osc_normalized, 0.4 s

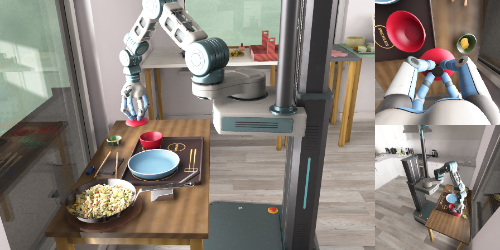R 536 -120 122, 1 -1 -100, 70 -71 1, 25, tips 0 -20 157, 22 0 156, 0 24 157, -23 0 157. Base. Camera 50 1271 693, 17 -90 -40, -99 -17 -4

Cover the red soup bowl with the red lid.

[-0.380, 0.367, -0.035, 0.001, 0.003, 0.081, 0.88, 0.000, 0.000, 0.000, 0.001, 0.006, 0.001, 0.000, 0.000, 0.000, 0.005, 0.006, 0.001, 0.000, 0.000, 0.000]
